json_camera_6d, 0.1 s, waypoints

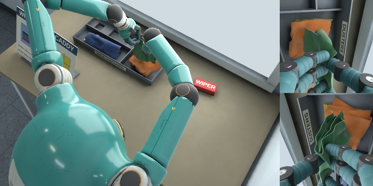R 44 -210 1402, -1 2 100, -54 84 -2, 0, tips 0 -8 145, 12 7 145, -12 5 147. L -15 -249 1417, 37 28 89, 56 -83 2, 0, tips 0 8 145, 12 -4 146, -12 -4 146. Base. Camera 1264, 3 -53 -85
{"right": {"position": [0.044, -0.210, 1.402], "rotation": [0.842, 0.540, 0.002, -0.540, 0.842, -0.020], "gripper": 0.000, "thumb": [0.000, -0.008, 0.145], "index": [0.012, 0.007, 0.145], "middle": [-0.012, 0.005, 0.147]}, "left": {"position": [-0.015, -0.249, 1.417], "rotation": [-0.739, -0.489, 0.464, 0.561, -0.828, 0.022], "gripper": 0.000, "thumb": [0.000, 0.008, 0.145], "index": [0.012, -0.004, 0.146], "middle": [-0.012, -0.004, 0.146]}, "base": [0.000, 0.000, 0.000]}

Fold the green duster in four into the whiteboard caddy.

{"right": {"position": [0.070, -0.244, 1.438], "rotation": [0.895, 0.447, -0.007, -0.440, 0.884, 0.160], "gripper": 0.001, "thumb": [0.000, 0.015, 0.131], "index": [0.012, -0.009, 0.137], "middle": [-0.012, -0.018, 0.135]}, "left": {"position": [0.009, -0.277, 1.456], "rotation": [-0.745, -0.476, 0.466, 0.461, -0.874, -0.155], "gripper": 0.000, "thumb": [0.000, -0.017, 0.130], "index": [0.012, 0.015, 0.136], "middle": [-0.012, 0.015, 0.136]}, "base": [0.000, 0.000, 0.000]}
